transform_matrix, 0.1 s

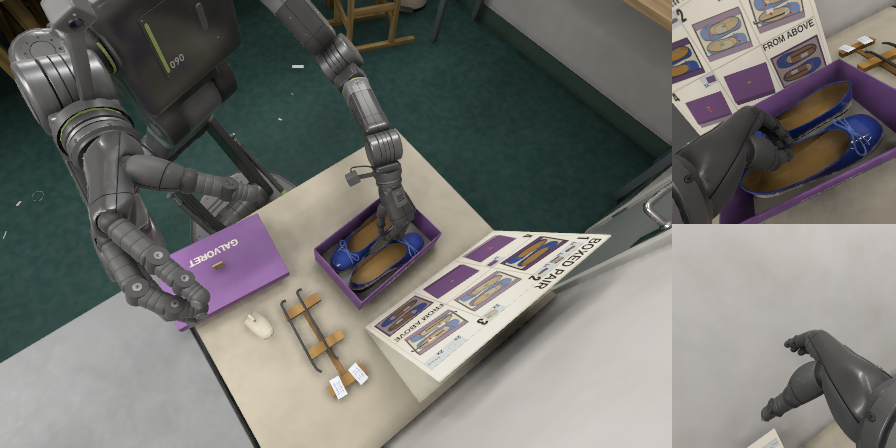R 542 -311 608, 90 31 -29, 40 -87 29, 96, tips 15 -12 123, 21 106 124, 4 106 125, -13 107 122, -28 104 102. L 575 23 45, -5 -25 -97, -96 27 -2, 3, tips 14 -38 125, 22 -57 126, 5 -56 126, -10 -43 56, -22 -42 51. Base. Camera 688 -354 902, -24 35 -91, 81 59 1
right matrix: 0.164 0.398 0.903 0.542 0.383 -0.869 0.313 -0.311 0.909 0.294 -0.295 0.608; gripper: 0.096; thumb: 0.015 -0.012 0.123; index: 0.021 0.106 0.124; middle: 0.004 0.106 0.125; ring: -0.013 0.107 0.122; little: -0.028 0.104 0.102
left matrix: -0.263 -0.964 -0.047 0.575 -0.931 0.266 -0.248 0.023 0.251 -0.022 -0.968 0.045; gripper: 0.003; thumb: 0.014 -0.038 0.125; index: 0.022 -0.057 0.126; middle: 0.005 -0.056 0.126; ring: -0.010 -0.043 0.056; little: -0.022 -0.042 0.051
base: 0.000 0.000 0.000

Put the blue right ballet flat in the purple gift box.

right matrix: 0.164 0.398 0.903 0.542 0.383 -0.869 0.314 -0.311 0.909 0.294 -0.294 0.608
left matrix: -0.263 -0.964 -0.046 0.575 -0.931 0.266 -0.248 0.023 0.251 -0.022 -0.968 0.056; gripper: 0.005; thumb: 0.014 -0.036 0.125; index: 0.022 -0.060 0.126; middle: 0.005 -0.059 0.126
